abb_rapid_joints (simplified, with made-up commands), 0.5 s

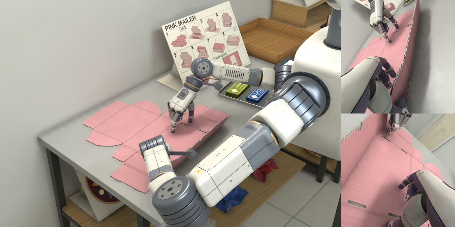R joints 39 20 -43 85 63 -74 -41, 545 -32 16, 2 0 -100, 18 98 1, 51, tips 11 1 124, 13 91 125, 6 44 73, -10 41 65, -21 39 59. L joints 36 66 -63 113 80 -33 -25, 448 203 12, 7 -12 -99, -52 84 -14, 29, tips 16 -16 107, 16 -77 108, 6 -44 75, -10 -40 66, -21 -39 60. Torso joints 671. Base. Camera -240 1121 967, 49 -68 -54, -81 -59 0
T_ROB_R: MoveAbsJ [39.3,19.7,-42.9,85.5,63.4,-74.0,-41.4], v10, fine, tool0;
T_ROB_R: g_MoveTo 51.4;
T_ROB_R: Set_thumb [11.3,0.8,123.6];
T_ROB_R: Set_index [13.4,90.9,125.2];
T_ROB_R: Set_middle [6.1,43.6,72.9];
T_ROB_R: Set_ring [-9.8,40.7,64.8];
T_ROB_R: Set_little [-21.4,39.1,58.6];
T_ROB_L: MoveAbsJ [36.2,66.5,-63.4,113.1,80.2,-33.2,-24.6], v10, fine, tool0;
T_ROB_L: g_MoveTo 29.2;
T_ROB_L: Set_thumb [15.8,-16.4,106.7];
T_ROB_L: Set_index [16.2,-77.3,107.8];
T_ROB_L: Set_middle [6.3,-43.9,74.5];
T_ROB_L: Set_ring [-9.7,-40.0,66.0];
T_ROB_L: Set_little [-21.3,-38.8,59.6];
Set_torso [671.2];
Set_base [0.0,0.0,0.0];

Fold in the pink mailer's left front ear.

T_ROB_R: MoveAbsJ [38.1,19.4,-43.4,82.8,63.6,-72.7,-43.5], v30, fine, tool0;
T_ROB_R: g_MoveTo 51.5;
T_ROB_R: Set_thumb [15.5,1.1,124.8];
T_ROB_R: Set_index [15.1,92.7,126.2];
T_ROB_R: Set_middle [6.1,43.6,72.2];
T_ROB_R: Set_ring [-10.0,40.7,64.1];
T_ROB_R: Set_little [-21.1,39.1,58.7];
T_ROB_L: MoveAbsJ [46.1,52.1,-62.9,103.0,90.3,-48.8,-39.9], v200, fine, tool0;
T_ROB_L: g_MoveTo 29.1;
T_ROB_L: Set_thumb [16.4,-16.5,107.3];
T_ROB_L: Set_index [16.2,-77.2,108.0];
T_ROB_L: Set_middle [6.3,-43.9,74.6];
T_ROB_L: Set_ring [-9.8,-40.1,66.3];
T_ROB_L: Set_little [-20.8,-38.8,58.9];
Set_torso [669.7];
Set_base [0.0,-0.1,0.0];
